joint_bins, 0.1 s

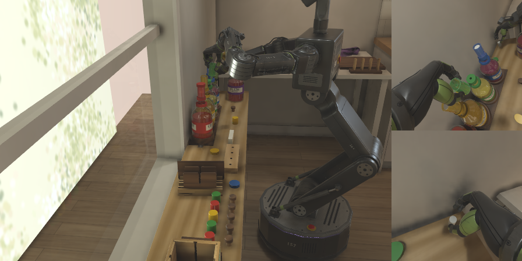R joints 72 32 -90 59 -135 34 -97, 712 -227 64, 25 33 -91, 90 -42 10, 42, tips 15 18 125, 24 75 126, 6 75 125, -10 40 66, -21 39 59. L joints 98 60 -82 121 69 -66 46, 491 179 314, 17 -7 -98, -92 34 -18, 29, tips 15 -24 124, 24 -68 125, 6 -68 125, -10 -42 56, -22 -42 50. Torso joints 386. Base. Camera -291 1777 825, 44 -79 -44, -88 -47 -4

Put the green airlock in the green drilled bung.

128 128 128 128 128 128 128 112 128 128 128 128 128 128 128 128 128 128 128 128 128 128 128 126 119 127 119 124 129 129 37 128 128 128 128 128 128 128 128 128 128 128 128 128 128 128 128 128 128 128
